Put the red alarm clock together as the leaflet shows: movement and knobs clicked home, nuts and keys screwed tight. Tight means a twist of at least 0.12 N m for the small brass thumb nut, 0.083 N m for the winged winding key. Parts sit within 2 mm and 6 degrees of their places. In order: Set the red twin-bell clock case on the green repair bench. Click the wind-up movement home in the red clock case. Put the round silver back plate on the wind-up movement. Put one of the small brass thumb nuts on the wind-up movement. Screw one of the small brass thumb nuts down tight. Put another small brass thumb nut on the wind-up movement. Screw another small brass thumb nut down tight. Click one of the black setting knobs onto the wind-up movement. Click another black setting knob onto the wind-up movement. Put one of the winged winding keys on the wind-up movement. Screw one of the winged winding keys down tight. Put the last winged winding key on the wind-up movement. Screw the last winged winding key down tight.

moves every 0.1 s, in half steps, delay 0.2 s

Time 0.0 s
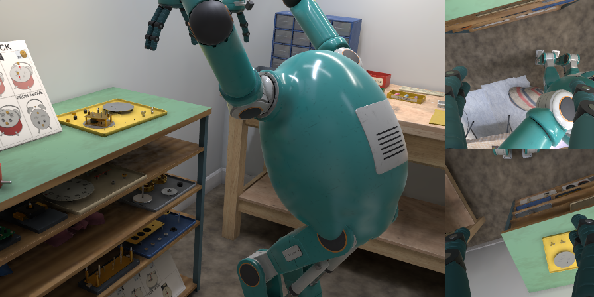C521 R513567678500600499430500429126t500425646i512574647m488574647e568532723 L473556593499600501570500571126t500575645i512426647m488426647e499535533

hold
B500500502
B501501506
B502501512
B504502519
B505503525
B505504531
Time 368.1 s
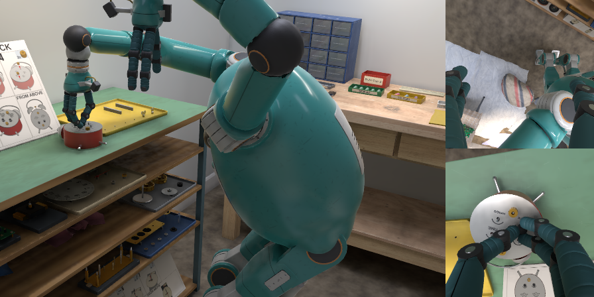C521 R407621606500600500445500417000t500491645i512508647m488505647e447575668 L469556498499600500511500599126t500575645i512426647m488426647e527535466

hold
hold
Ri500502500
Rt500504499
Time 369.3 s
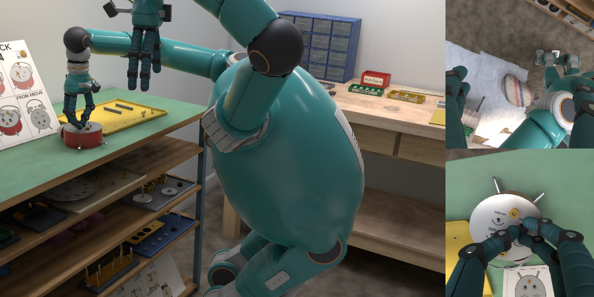C521 R408621607500600500445500417000t500492646i512513647m488504646e447575668 L470556498499600500511500599126t500575645i512426647m488426647e527535466

Rt500499500i500499500m500501500
Rt500498500i500501500m500502500
Rt500497500i500502500m500504500
Rt500496500i500504500m500505500
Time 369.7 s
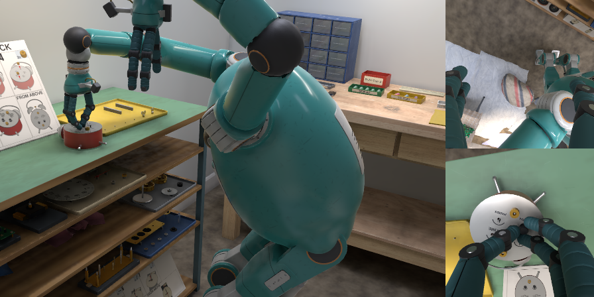C521 R408621607500600500445500417000t500491646i512513647m488504646e447575668 L470556498499600500511500599126t500575645i512426647m488426647e527535466

Rt500492500i500508500m500513501
Rt500492500i500505500m500515501
Ri500501499
Rm500504500
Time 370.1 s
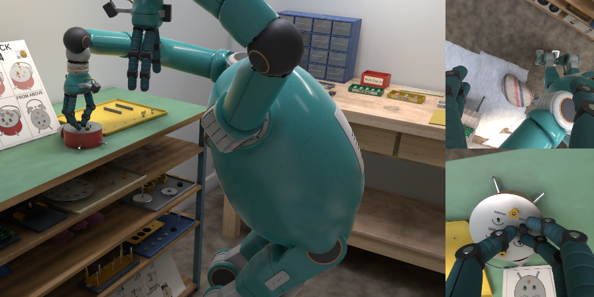C521 R407621606500600500445500417015t500484646i512519647m488514647e447575668 L469556498499600500511500599126t500575645i512426647m488426647e527535466

hold
hold
hold
R500490500m500499500
R500480498
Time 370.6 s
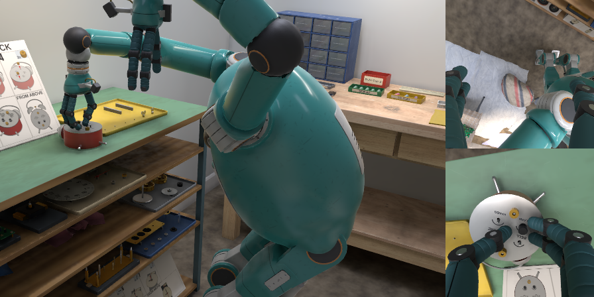C521 R407621606500600500445500417020t500481646i512518647m488518647e447575668 L469556498499600500511500599126t500575645i512426647m488426647e527535466

R497478494
R492484487
R487490478
R484498472
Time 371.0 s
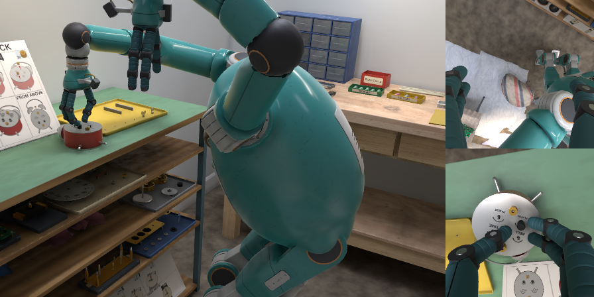C521 R407618605500600500445500417020t500481646i512518647m488518647e447574666 L470556498499600500511500599126t500575645i512426647m488426647e527535466

R488504480
R495508493
R500510500
R500514500
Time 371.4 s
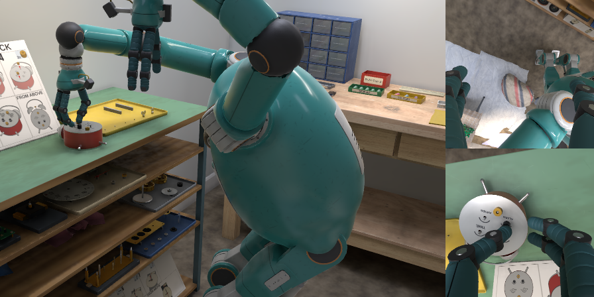C521 R404618601500600500445500417019t500481646i512518647m488518647e445574662 L469556498499600500511500599126t500575645i512426647m488426647e527535466

R500516500
R500522500
R498526500
R498528500
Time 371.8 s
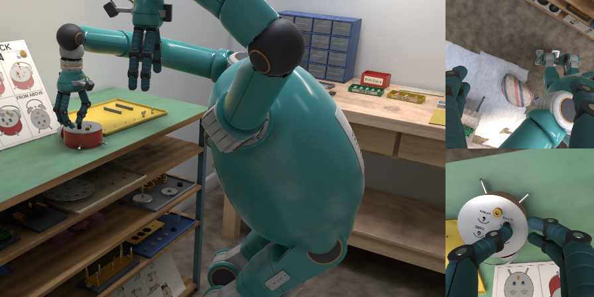C521 R404619601500600500445500417018t500483645i512518647m488518647e445574662 L470556498499600500511500599126t500575645i512426647m488426647e527535466

hold
Rt500498502
Rt500497502
hold
R498526498t500497503
R498514500t500497503
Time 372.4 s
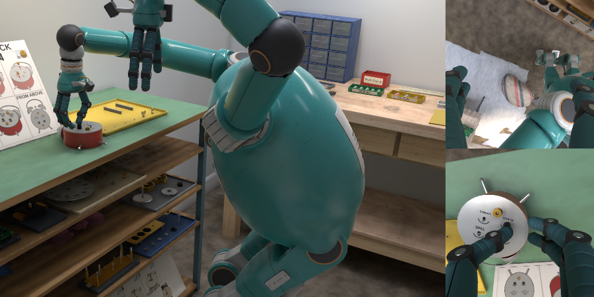C521 R404619601500600501445501417018t500483644i512518647m488518647e445574662 L470556498499600500511500599126t500575645i512426647m488426647e527535466

R498504500t500496503
R500496500t500496503e503490506
R502492502
R506492519t500499501
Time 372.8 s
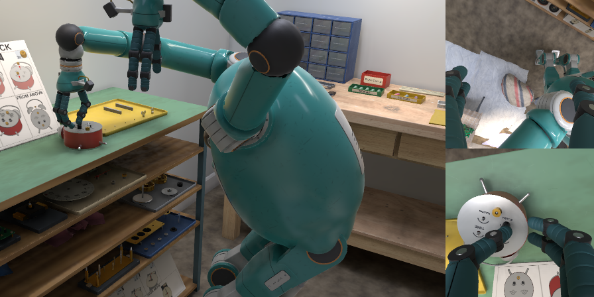C521 R404618601500600501445501417020t500480646i512518647m488518647e445573662 L469556498499600500511500599126t500575645i512426647m488426647e527535466

R510498534t500502499
R509510527t500503498
R503520510
R500522502
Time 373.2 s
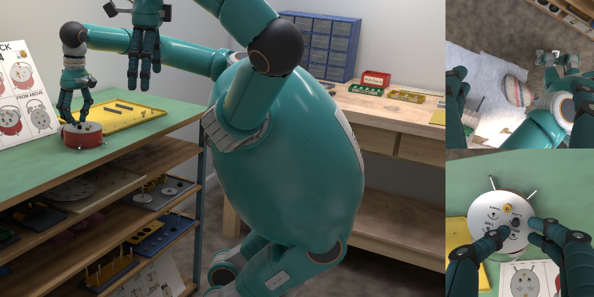C521 R406618606500600500445500417020t500480647i512518647m488518647e447573667 L470556498499600500511500599126t500575645i512426647m488426647e527535466

R500518500
hold
hold
hold
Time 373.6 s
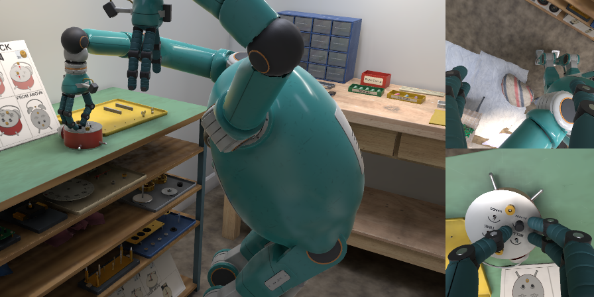C521 R406622606500600500445500417019t500482646i512518647m488518647e447575668 L469556498499600500511500599126t500575645i512426647m488426647e527535466

Rt500505500i500496500m500496500
Ri500495500m500495500
Rt500505500i500495500m500495500
Rt500505500i500495500m500495500
Rt500505500i500495500m500495500
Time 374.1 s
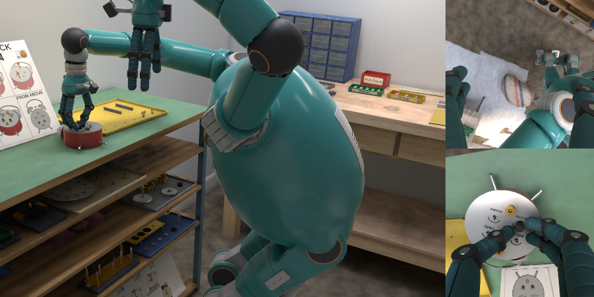C521 R406622606500600500445500417010t500487646i512514647m488513647e447575668 L469556498499600500511500599126t500575645i512426647m488426647e527535466

Rt500503500i500495500m500495500
Rt500500499i500499500m500495500
Rm500495500
Rt500506498i500496498m500498499
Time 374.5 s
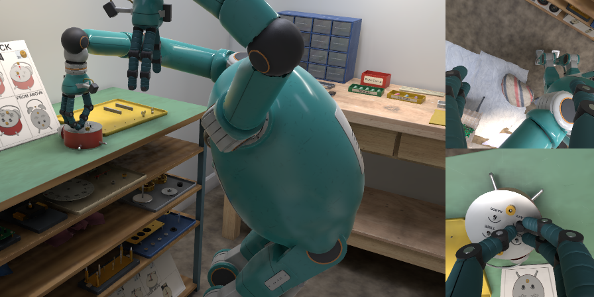C521 R406622606500600500445500417005t500488646i512512647m488508647e447575668 L470556498499600500511500599126t500575645i512426647m488426647e527535466

Rt500511496i500492497m500496497
Rt500515494i500489496m500493496
Ri500488495
hold
